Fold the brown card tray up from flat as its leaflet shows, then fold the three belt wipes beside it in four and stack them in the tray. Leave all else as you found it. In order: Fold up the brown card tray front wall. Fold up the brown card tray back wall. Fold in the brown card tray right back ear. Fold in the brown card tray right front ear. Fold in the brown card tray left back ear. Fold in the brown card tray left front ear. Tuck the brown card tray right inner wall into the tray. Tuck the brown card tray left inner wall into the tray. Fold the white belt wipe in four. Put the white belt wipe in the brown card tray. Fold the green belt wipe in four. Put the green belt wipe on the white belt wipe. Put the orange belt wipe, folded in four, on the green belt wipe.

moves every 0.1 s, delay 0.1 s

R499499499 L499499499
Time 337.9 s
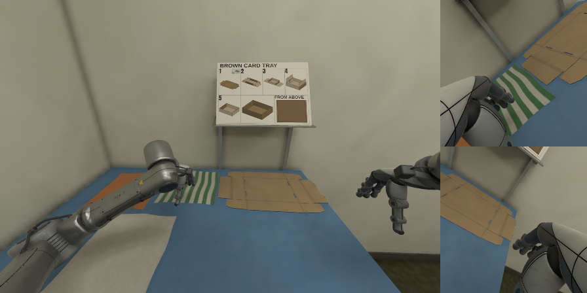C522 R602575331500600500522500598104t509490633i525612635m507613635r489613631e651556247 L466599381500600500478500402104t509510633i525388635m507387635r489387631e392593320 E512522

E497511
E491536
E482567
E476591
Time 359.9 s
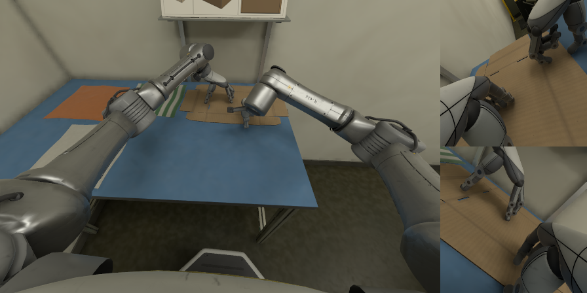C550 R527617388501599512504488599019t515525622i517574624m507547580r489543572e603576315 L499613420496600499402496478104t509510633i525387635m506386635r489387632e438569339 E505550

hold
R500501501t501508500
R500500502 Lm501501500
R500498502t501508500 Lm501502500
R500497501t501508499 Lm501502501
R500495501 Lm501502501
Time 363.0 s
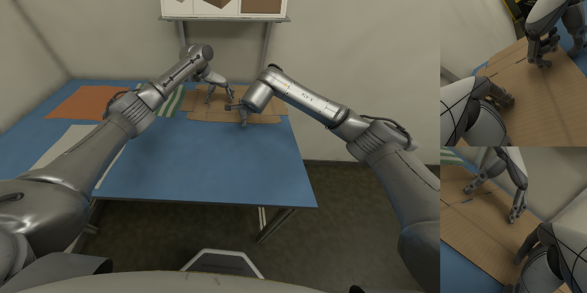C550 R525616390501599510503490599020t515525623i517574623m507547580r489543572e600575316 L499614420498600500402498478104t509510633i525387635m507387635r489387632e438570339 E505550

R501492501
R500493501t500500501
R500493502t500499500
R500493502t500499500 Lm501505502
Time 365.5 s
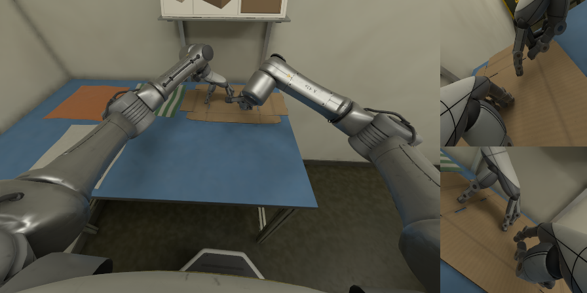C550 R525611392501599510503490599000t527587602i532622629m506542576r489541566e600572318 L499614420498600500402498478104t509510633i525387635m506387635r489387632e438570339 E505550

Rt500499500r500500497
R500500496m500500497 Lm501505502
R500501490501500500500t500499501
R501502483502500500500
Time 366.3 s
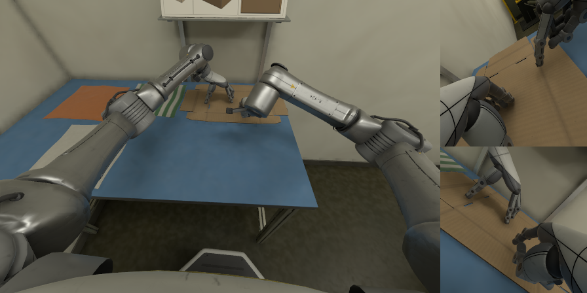C550 R526612379501599516505484599000t527585602i531619631m505543574r489541564e606575313 L499614420498600500402498478104t509510633i525387635m506387636r489387632e438570339 E505550

R502504471502501500500e508507492
R502504471502501499500e507506493
R502504471502501499500e506507493
R502504475502501499500m500500497
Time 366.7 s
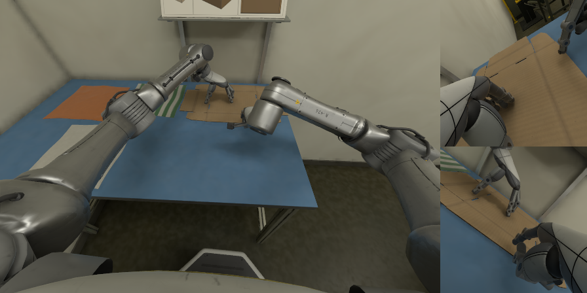C550 R527614367501598519506480598000t527585602i531619631m506543573r489541564e610578310 L499614420498600500402498478104t509510633i525387635m506387636r489387632e438570339 E505550

R501502482
R500502489500500500500
R500503495500500500500
R500505499m500500498
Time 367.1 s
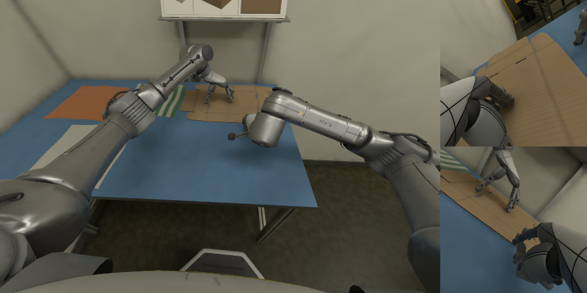C550 R527615362501598521507479598000t527585602i531619631m506544571r489541564e611580308 L499614420498600500402498478104t509510633i525387635m506387636r489387632e438570339 E505550

R499506501
R499507502 Lm501504501
R500508502
R500507501
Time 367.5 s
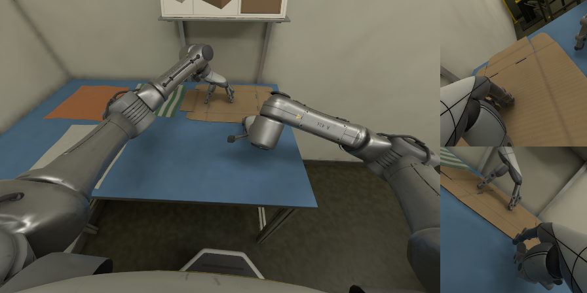C550 R527618362502598521506479598000t527585602i531619631m505544571r489541564e611581308 L499614420498600500402498478104t509510633i525387635m507387635r489387632e438570339 E505550

R500504500
R500502500
hold
hold
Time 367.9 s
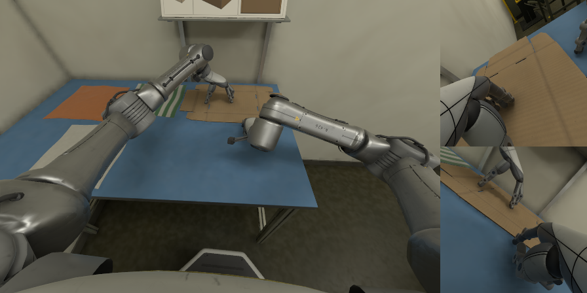C550 R527620363501598521506479598000t527585602i531619631m505544571r489541564e611581308 L499614420498600500402498478104t509510633i525387635m507387635r489387632e438570339 E505550

hold
R500500501
R500500503
R499499504
R499499505
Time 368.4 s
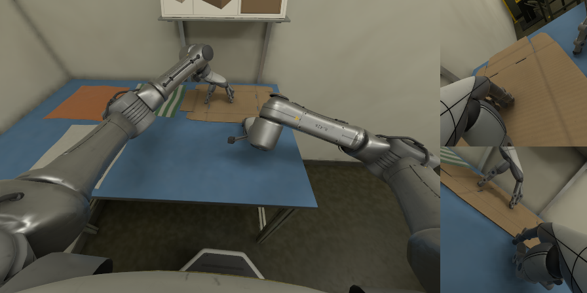C550 R527620364501598521506479598000t527585602i531619631m505544571r489541564e611581308 L499614420498600500402498478104t509510633i525387635m507387635r489387632e438570339 E505550

R499499506i500499500
R499499506
R499499505
R500499503i500501500
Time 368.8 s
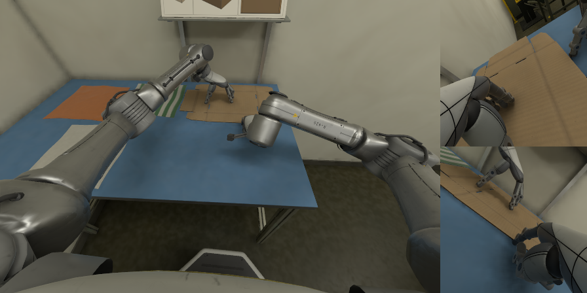C550 R527620366501598521506479598000t527585602i531618631m505544571r489541564e610581309 L499614420498600500402498478104t509510633i525387635m507387635r489387632e438570339 E505550

hold
R500500501
Ri500503499
hold
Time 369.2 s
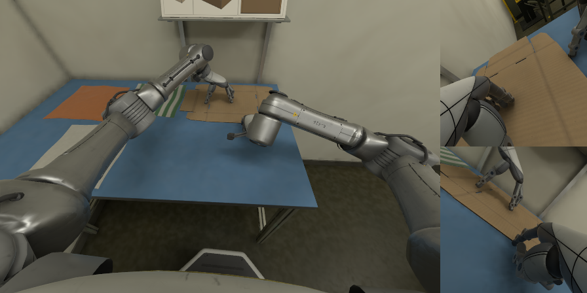C550 R527620367501598521506479598000t527585602i531616632m505544571r489541564e610581309 L499614420498600500402498478104t509510633i525387635m506387635r489387632e438570339 E505550

Ri501505498
R500499500
R500498500
R500497501i501506498
R500496501
R500496501i501507497
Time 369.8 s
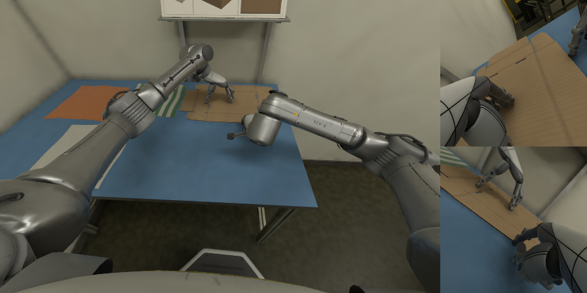C550 R527619367501598521506479598000t527585602i531616632m505544571r489541564e610580309 L499614420498600500402498478104t509510633i525387635m506387635r489387632e438570339 E505550

R500496501
R500496501i501508497
R500497500i500504498
Ri499497501
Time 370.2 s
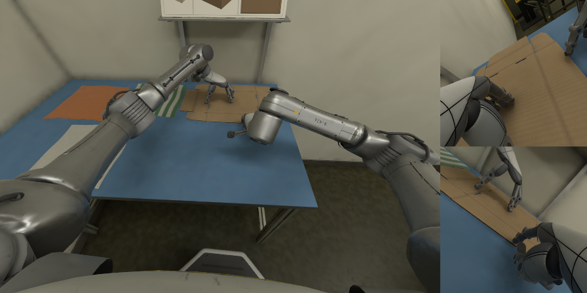C550 R527618367501598521506479598000t527585602i532623629m505544571r489541564e610579309 L499614420498600500402498478104t509510633i525387635m507387635r489387632e438570339 E505550

Ri499496502
hold
Ri500498501
R499498500i500499500 L498504497
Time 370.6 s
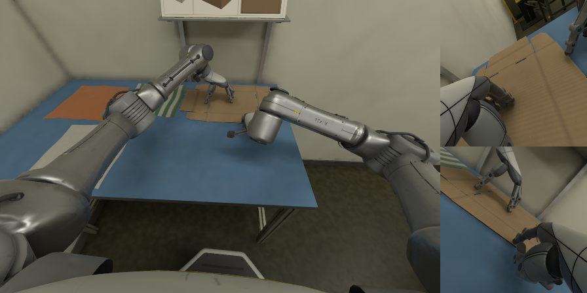C550 R527618367501598521506479598000t527585602i531619631m505544571r489541564e610579309 L499614420498600500402498478104t509510633i525387635m507387635r489387632e438570339 E505550

R499490500 L498497497
R501482501e500494503 L498489498
R508480508499499500500 L495481500499497502500m500504501
R515482517498498500500 L492478502500494502500m499498499
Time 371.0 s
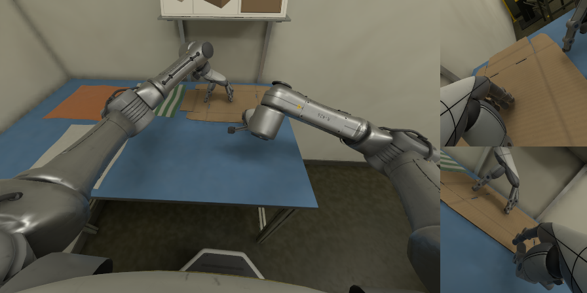C550 R529612368501598520506480598000t527585602i531619631m505544571r489541564e611576309 L498610420496600499403496476104t509510633i525387635m507391637r489387632e437567339 E505550

R521488524497497500500 L487485505500490501500m499496499
R524496528497497500500 L482495508499487500500
R525499530497497500500 L480500509499485500500e489498499
R525498529497497500500 L479499509500485500500e488499499
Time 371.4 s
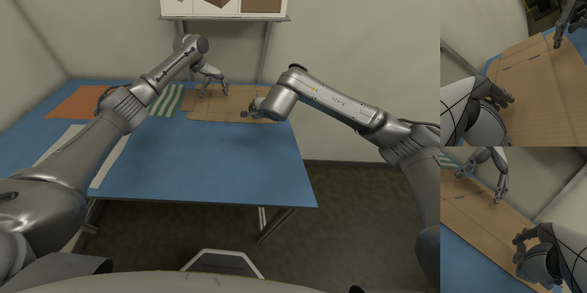C550 R538609380501599515502485599000t527585602i531619631m505544571r489541564e616571307 L491606423495600497409494459104t509510633i525387635m506387636r489387632e432566339 E505550

R526497529497496500500 L479499508501485500500
R525498529497496500500e503498498 L480499508500485500500
R525499529497497500500 L480499508500486500500
R525499529497497500500 L481499509500486501500
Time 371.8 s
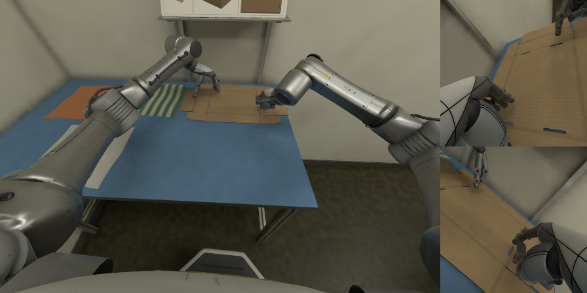C550 R549609393501600510496490599000t527585602i531619631m505544571r489541564e618568307 L482607427496600496420494440104t509510633i525387635m506387636r489387632e426568338 E505550

R525498529498497500500 L480500509500485501500
R525499528498497500500 L480499509500485500500
R525499528498497500500 L480500508500485500500
R525498529497497500500 L480499508500485500500
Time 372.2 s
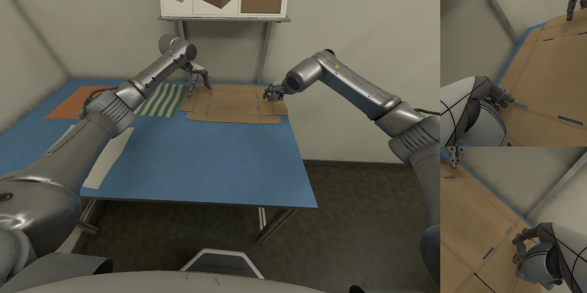C550 R560609405500600505491495600000t527585602i531619631m505544571r489541564e616566309 L474607432497600494436494424104t509510633i525387635m506387636r489387632e423568337 E505550

R525498529497496500500 L480499509501486501500
R523498527498497499500 L481499509501487501500
R517499519499498499500 L486499505500490500500
R509499511 L492499502500494500500
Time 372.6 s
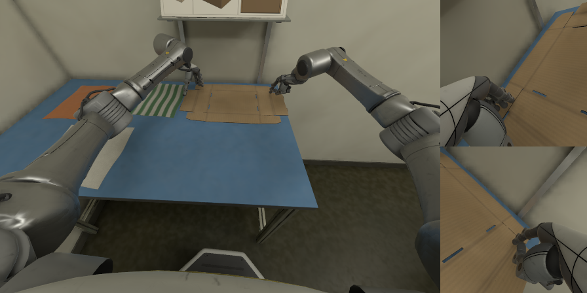C550 R570608416501600500487500599000t527585602i531619631m505544571r489541564e611564313 L466607436498600494451494413104t509510633i525387635m506387636r489387632e422568336 E505550

R498500506500497500500e492487508 L494499501500495501500
R497501505499497500500e493465511 L495499501500496501500
R509497507500500500500e495456510 L494499501500496500500
R514495505501502500500e497471505 L494499501500496500500
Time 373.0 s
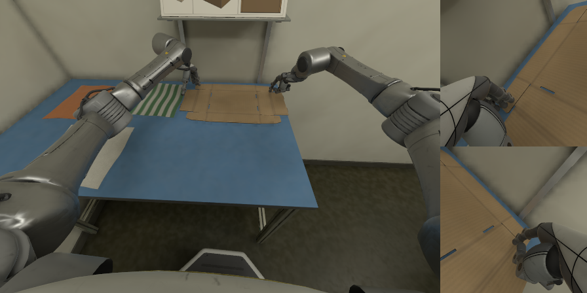C550 R571609420501600499484501599000t527585602i531619631m505544571r489541564e610551316 L464607437497600494457493410104t509510633i525387635m506387636r489387632e422568336 E505550

L495499501500496500500
L497498500
hold
hold
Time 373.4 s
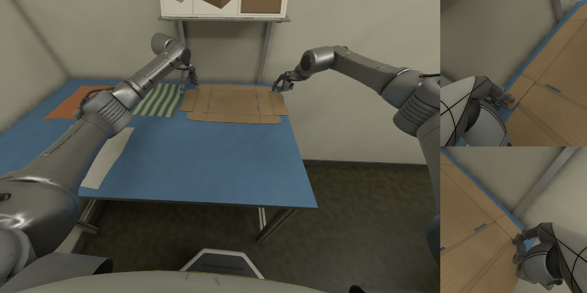C550 R573608420501600500485501599000t527585602i531619631m505544571r489541564e610548316 L462607438498600493460493408104t509510633i525387635m506387636r489387632e422568337 E505550

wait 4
R499499498
hold
hold
R501499502499503500500 L498500500501498500500
R503499505499506500500 L496500501501496500500
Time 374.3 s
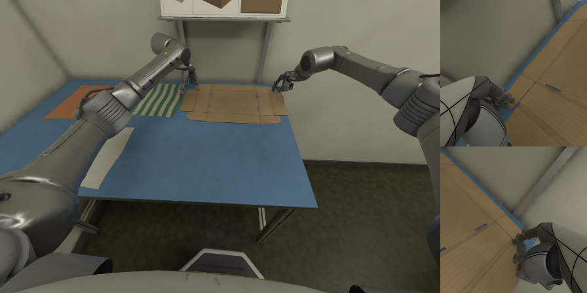C550 R574608421501600499487501599000t527585602i531619631m505544571r489541564e610548316 L462607438498600494461493408104t509510633i525387635m506387636r489387632e422568337 E505550

R503499509499509500500 L493501503500494500500
R504499512499511500500 L491501504500492500500
R505500513498512500500 L490502504500492500500
R505501512498512500500 L491503503500493500500
